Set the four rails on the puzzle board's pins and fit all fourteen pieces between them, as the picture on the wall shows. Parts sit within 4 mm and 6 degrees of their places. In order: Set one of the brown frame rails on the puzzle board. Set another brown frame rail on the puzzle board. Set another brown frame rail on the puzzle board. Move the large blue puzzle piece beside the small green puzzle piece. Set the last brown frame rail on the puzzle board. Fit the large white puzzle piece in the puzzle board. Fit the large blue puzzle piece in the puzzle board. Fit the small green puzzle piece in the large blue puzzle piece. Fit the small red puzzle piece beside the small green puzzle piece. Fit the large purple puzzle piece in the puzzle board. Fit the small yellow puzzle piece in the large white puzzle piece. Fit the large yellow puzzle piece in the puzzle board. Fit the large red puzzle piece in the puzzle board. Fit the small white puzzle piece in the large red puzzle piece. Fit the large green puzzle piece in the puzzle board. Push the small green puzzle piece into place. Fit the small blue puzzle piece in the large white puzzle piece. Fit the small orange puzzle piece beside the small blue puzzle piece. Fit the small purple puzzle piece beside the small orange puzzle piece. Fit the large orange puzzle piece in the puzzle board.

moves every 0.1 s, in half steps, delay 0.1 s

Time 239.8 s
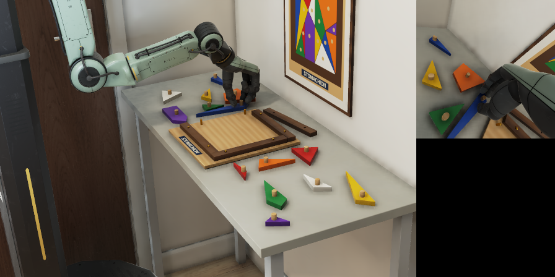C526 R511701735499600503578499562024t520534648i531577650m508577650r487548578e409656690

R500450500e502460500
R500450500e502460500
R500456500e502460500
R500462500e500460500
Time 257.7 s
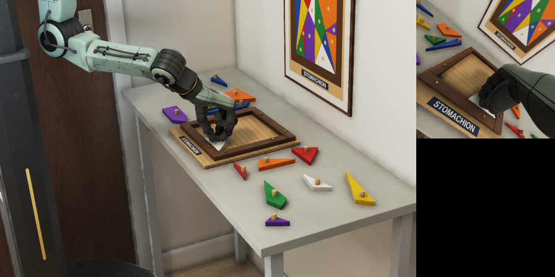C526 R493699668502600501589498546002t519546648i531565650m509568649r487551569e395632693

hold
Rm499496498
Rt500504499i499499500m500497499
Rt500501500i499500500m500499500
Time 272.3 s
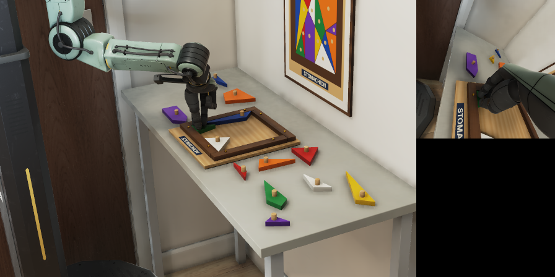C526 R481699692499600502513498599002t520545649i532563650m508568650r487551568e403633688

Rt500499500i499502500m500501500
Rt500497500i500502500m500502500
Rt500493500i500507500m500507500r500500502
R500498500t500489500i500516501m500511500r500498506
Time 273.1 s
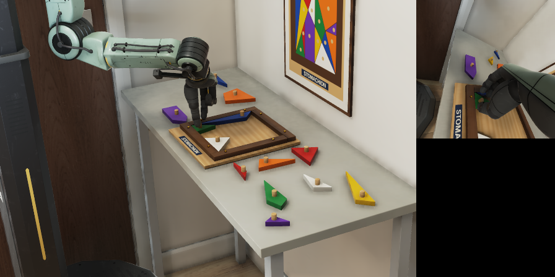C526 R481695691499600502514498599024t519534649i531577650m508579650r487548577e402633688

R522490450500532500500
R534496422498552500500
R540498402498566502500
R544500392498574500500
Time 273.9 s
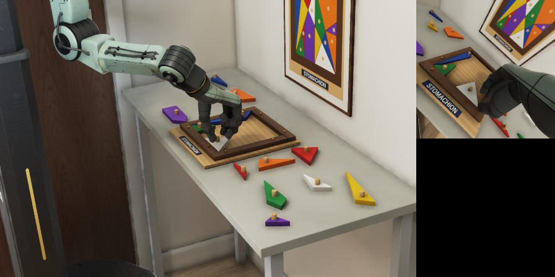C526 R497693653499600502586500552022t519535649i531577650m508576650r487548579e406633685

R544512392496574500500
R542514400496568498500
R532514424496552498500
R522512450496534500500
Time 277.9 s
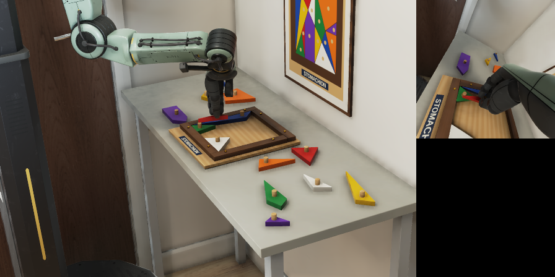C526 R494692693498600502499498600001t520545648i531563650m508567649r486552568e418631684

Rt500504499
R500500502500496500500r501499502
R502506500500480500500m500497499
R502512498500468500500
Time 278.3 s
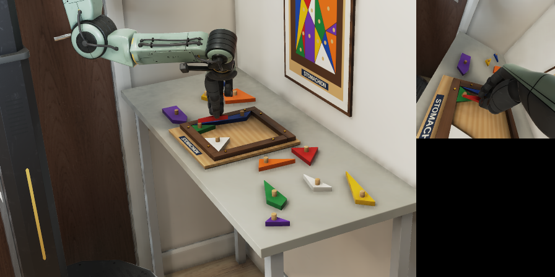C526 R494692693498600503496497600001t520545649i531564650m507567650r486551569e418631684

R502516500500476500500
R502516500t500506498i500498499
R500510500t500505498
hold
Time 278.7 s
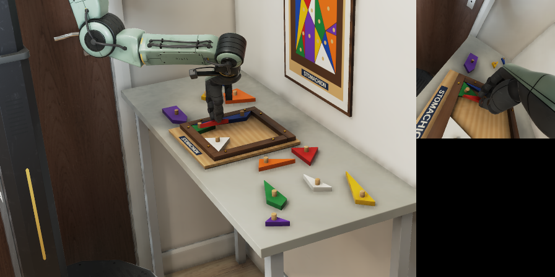C526 R495695692498600502482497598001t520545648i531564650m508567650r487551570e423630683

Rt500504499
Rr500500501
hold
R500500500500490500500
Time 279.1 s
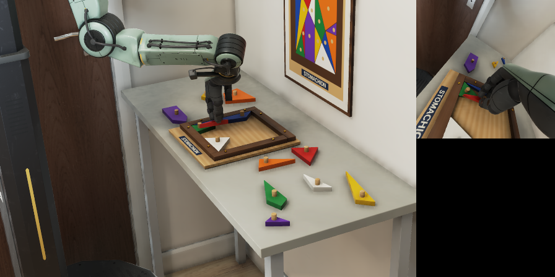C526 R494696692498600502482497598001t520545648i531563650m508567650r487551570e423630683

R498502500500482500500
R500508500500488500500
R500516498
R500516500
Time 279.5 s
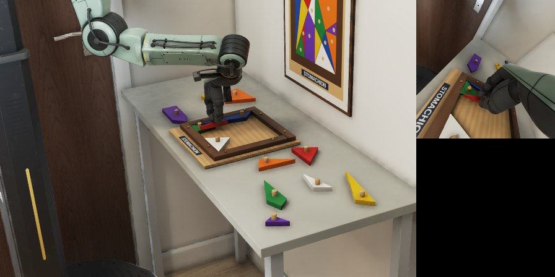C526 R494696692498600502474497597001t520545649i531563650m508567650r487551570e426630683

R500514500
R498508502
R496502504
R496502506
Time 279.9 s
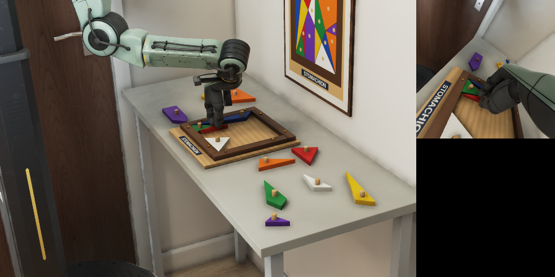C526 R494700693498600502474497597001t520545649i531563650m508567650r487551570e426630683

hold
R498500502
hold
hold
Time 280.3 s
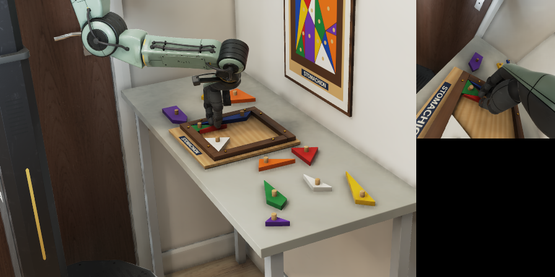C526 R493700693498600502474497597001t520545649i531563650m508567650r487551570e425630683

hold
Rt500502499i500499500m500499499
R500498500t500501500i500499500m500499500
Rt500499500i500501500m500501500
Rm500501500
Rt500499500i500502500m500502500
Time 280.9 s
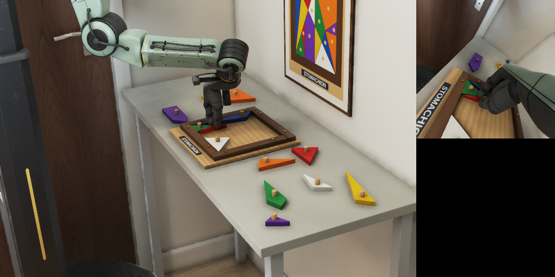C526 R493699693498600502474497597002t520544649i531563650m508567650r487551570e425630683

Rt500498500i500502500
Rt500495500i500507500m500506500
R500498500t500492500i500513500m500509500r500498504
R500482500i500510500m500507500r500499506
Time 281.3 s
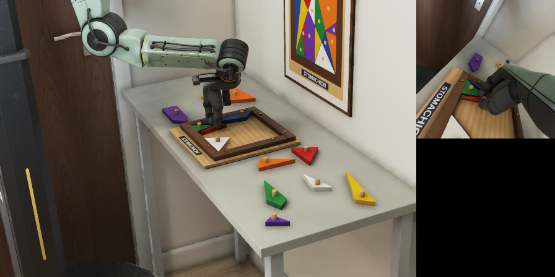C526 R493699693498600502474497597007t520542649i531566650m508570650r487551570e425630683

R500466500t500496500r500499506
R504468504500510500500i499501500r500499505
R508480510500524500500
R514490518500544502500r500499502
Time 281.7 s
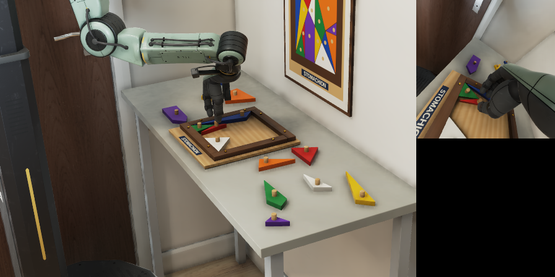C526 R494694694498600502477497597022t520536649i531576650m508577650r487549577e424630683

R520498524498564502500r500500501
R524500530498576500500r500500501
R526500534498580500500
R524500532498576500500
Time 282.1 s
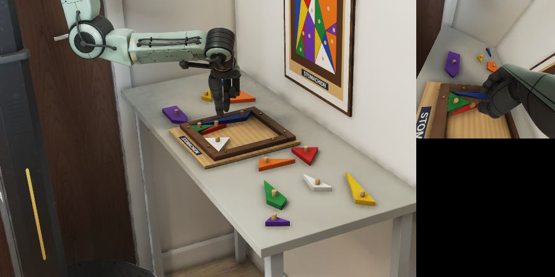C526 R498693699497600502522499598022t520535649i530576650m508577650r487548579e414632686

R522500528500572498500
R518500526500566498500
R512500524498558498500
R510500522498552498500
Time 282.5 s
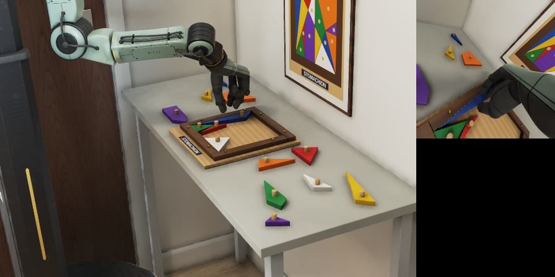C526 R502693704497600502565500576022t520535649i530576650m508577650r487548580e402633689

R510500520500550498500
R506500520500548500500
R504502520498544500500
R502500518498542498500
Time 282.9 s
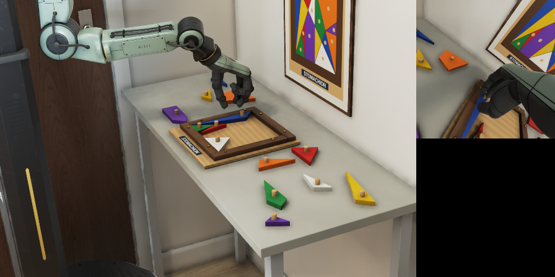C526 R505693710498600502592501540022t520535649i530576650m508577650r487548580e394632688

R498500518498542500500
R496500516500542500500
R494500516500542500500
R490500516500544500500
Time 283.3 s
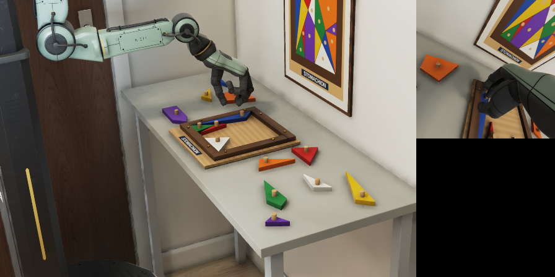C526 R505693714499600501600501508022t520535649i530576650m508577650r487548580e392632686

R488500518500544500500
R480500518498546500500
R474500518498548500500
R468500516500546500500
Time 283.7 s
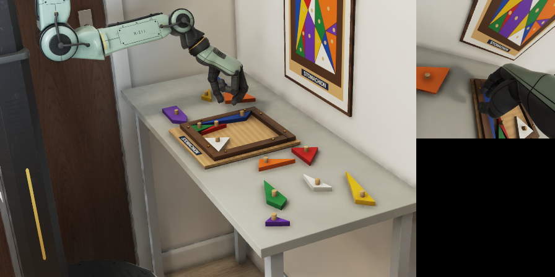C526 R502693717499600501598501479022t520535649i530576650m508577650r487548580e393632684

R462500514500542502500
R456502512500540502500
R452502510500538502500
R448500510500534502500
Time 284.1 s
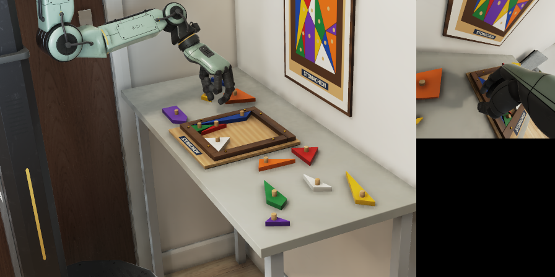C526 R493693720500600501583500444022t520535649i530576650m508577650r487548580e395632684

R444500510500532502500
R438502508500528502500
R434502504500526504500
R432506504500522504500
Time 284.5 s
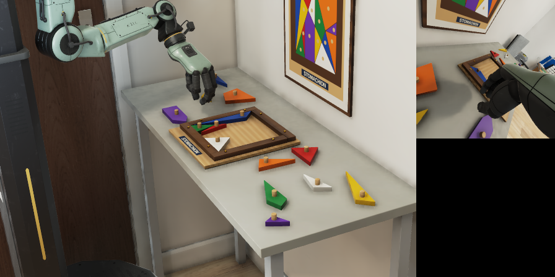C526 R481693722501600500566499425022t520535649i530576650m508577650r487548580e395632682

R432510504500518502500
R434514504500516502500
R442516504500512504500
R458516502502508504500
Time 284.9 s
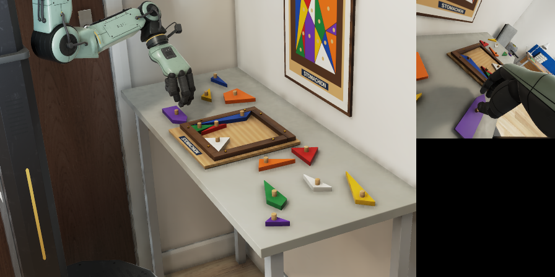C526 R466694723502600500554499416022t520535649i530576650m508577650r487548580e394632677

R476512502
R490506500
R496504500
R498502500500500502500
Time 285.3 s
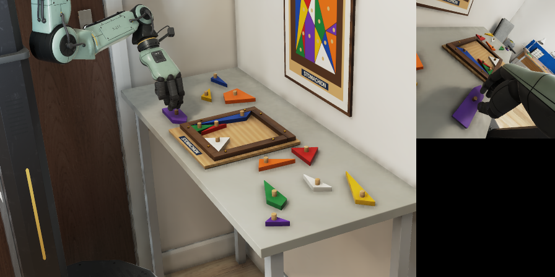C526 R460696723501600500551500414022t520535649i530576650m508577650r487548580e393631675

hold
R504502502t500503500i500498500m500498500
R514508510t500505500i500495500m500495500
R522516514t500505500
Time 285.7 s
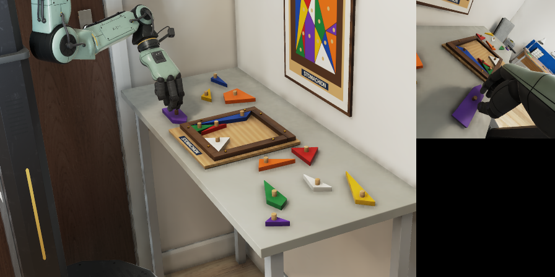C526 R460697723500600500551500414021t520536649i530576650m508577650r487548580e394632676

R516522512t500505500i500495500m500495500
R508524504t500504500i500495500m500495500
R502516502500500500500t500504500i500495500m500495500
R500508500t500504500i500494500m500495500
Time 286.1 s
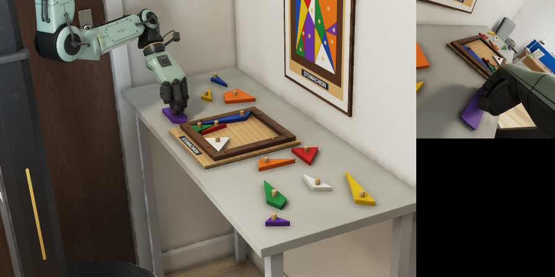C526 R463701725500600500551500414011t520541649i530571650m508571650r487548580e396632679

Rt500504500i500494500m500495500
Rt499500500i500498500m500495500
R500502500t500504499i500498499m500499499
Rt500508497i499497498m500498498r500500497
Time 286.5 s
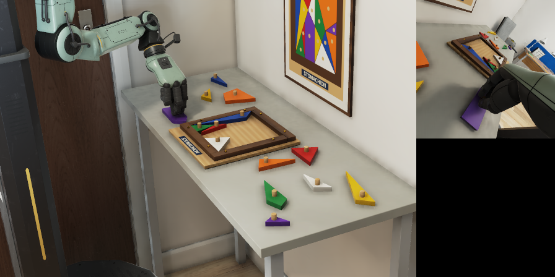C526 R463702725500600500551500414003t520544649i531565651m508566651r487548580e396632680

Rt501509497r500500496
Rt501509497i499496499m500496498
R500494500r500500496
R500478500
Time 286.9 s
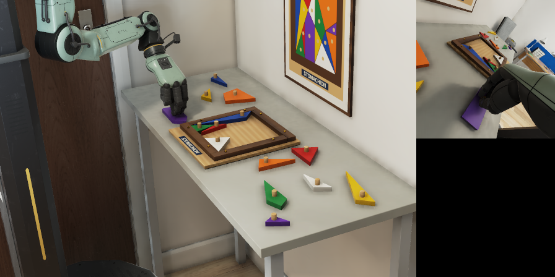C526 R463703725500600500551500414001t520545648i531565650m508566650r487548576e396632679

R506460498500498500500r500500497
R522448494500490500500r500501497
R542450488500478500500
R568470478500462500500i499496498r500501497
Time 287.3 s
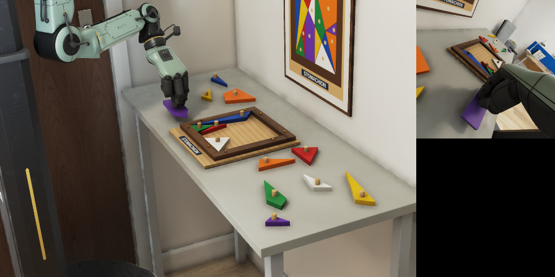C526 R465696725500600500553500415001t520545648i531565650m508566650r487548573e395632679

R588490472500452500500
R586498470500450498500r500501497
R574500470502452496500
R566500468502452496500
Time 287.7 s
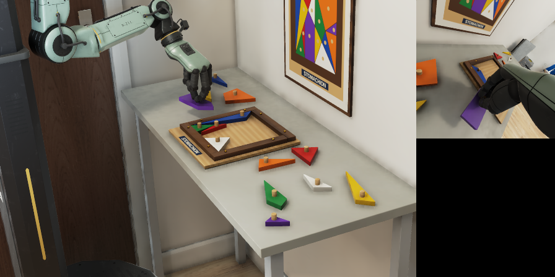C526 R480691720498600500575502434001t520546648i531565650m508566650r487550570e391632679

R560500468500454496500r499501499
R546500468500458496500
R534500468502462496500
R528500468502462496500
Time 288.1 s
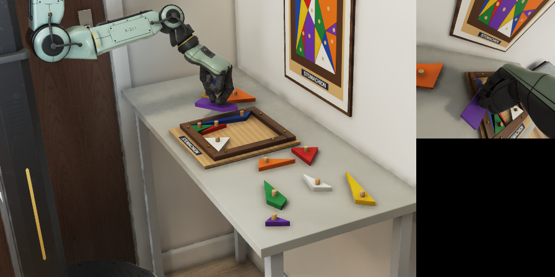C526 R494691714498600501594502465001t520546648i531565650m508566650r486551568e388632682

R524500468500462496500
R516500466500464498500
R508500466500466498500
R506502464500466498500
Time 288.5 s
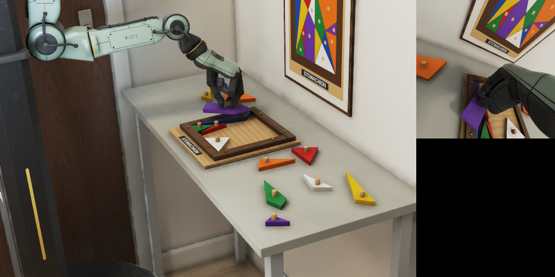C526 R501691706499600501600501497001t520546648i531565650m508566650r486551567e386631686

R504502464500466498500
R500500462500464498500
R494502460500464498500
R492502460500464498500
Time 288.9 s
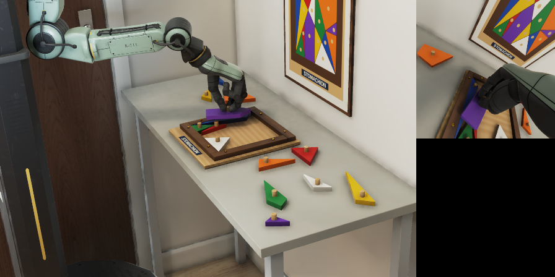C526 R501691697500600502597499523001t520546648i531565650m508566650r486551567e387632689

R490502460500464500500
R490502466500470500500
R492502474498476500500
R496500486498486500500
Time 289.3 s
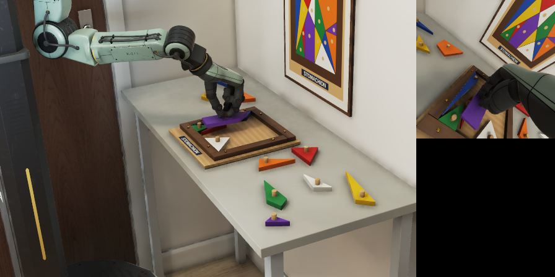C526 R500691690501600503589498545001t520546648i531565650m508566650r486551567e392632691

R498500496
hold
hold
R498504500500494502500
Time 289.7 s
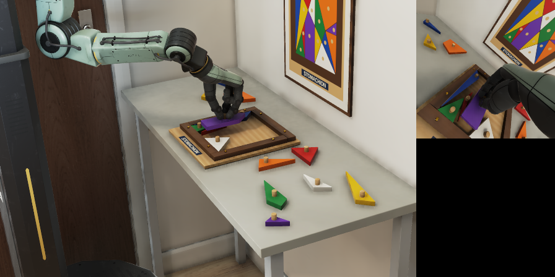C526 R499692687501600502585498553001t520546648i531565650m508566650r486551567e393632691

R498508500500488502500
R500516498
R500522498500498502500
R498524500
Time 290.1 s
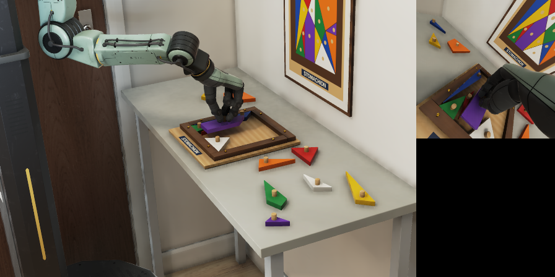C526 R499694687500600502582499557001t520546648i531565650m508566650r486551567e395632691

R500520500
R500518500
R498516500t501507498m500494497
R492512500
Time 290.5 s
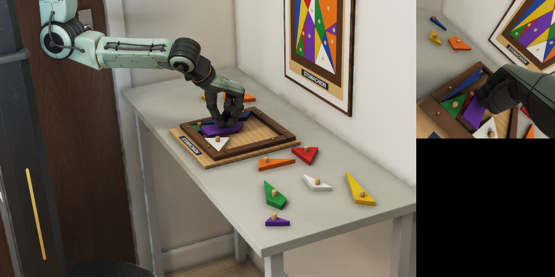C526 R499698687499600502582499558000t520546648i531564650m508567651r486551567e396632690

R486514500
R482514500
R482514500
R492504500500500498500
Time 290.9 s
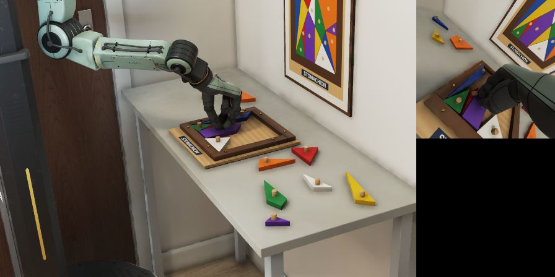C526 R496699687499600502582500557000t521546648i531564650m508566650r486551567e395632691

hold
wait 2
Rt500503499i500498500m500497499
Rt500501500i500500501m500500501
Rt500499500i500501500m500501500
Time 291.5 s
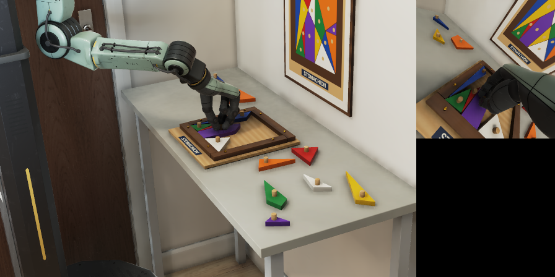C526 R496699687500600502582499558000t521546648i531564650m508566650r486551567e394632691

R500500500
Rt500499499i500502499m500501499
Rt500499500m500502500
Rt500495500i500506500m500506500r500500501
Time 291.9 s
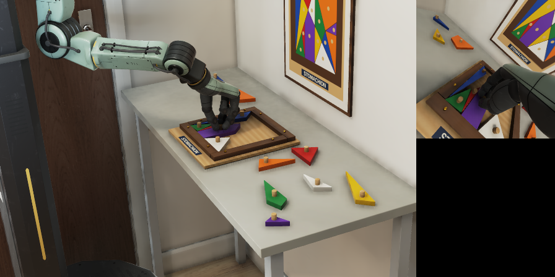C526 R496699687500600502582499558003t521544648i531566650m508567650r486551567e394632691

Rt499491500i500512500m500511500r500498506
Rt499492500i499511500m500510500r500499506
Rt499496500i499506500m500505500r501499506
R500494500r501499506
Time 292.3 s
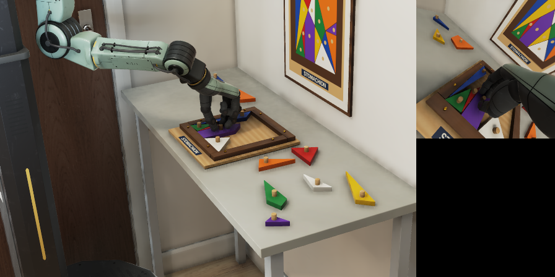C526 R496699687500600502582499557020t520537648i531576650m508577650r486550572e394632691

R500476500i500499500m500499500r501499506
R500464506500502500500m500499500
R504470518500508500500
R506484532500518500500
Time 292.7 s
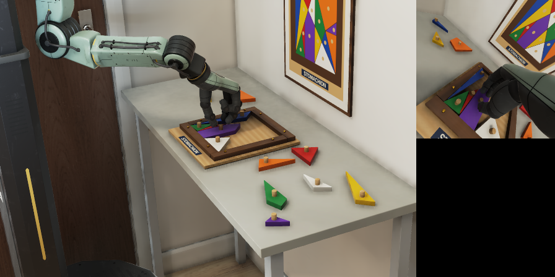C526 R496695687500600502582499557022t519536648i530577650m508577650r487549579e393632692

R508494546500526502500r500499501
R508498556500532502500t500499500
R510500560500534500500
R508500556500532498500
